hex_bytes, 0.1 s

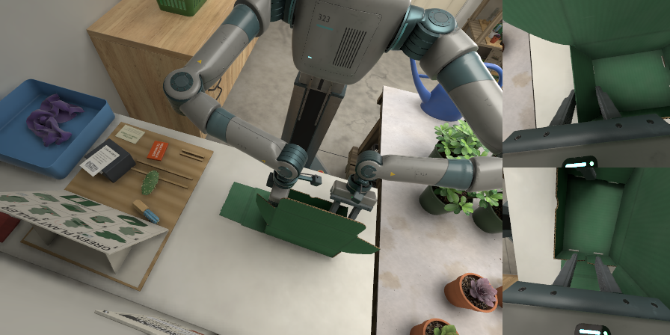R 126 785 347, -1 100 -1, -34 -1 -94, 44. L 340 834 291, -13 91 -38, -94 0 33, 48. Base. Camera 875, 5 85 53, 100 -5 0

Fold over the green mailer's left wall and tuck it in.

800800800800800800A5C7FD7CB80A800800800C4C800800800
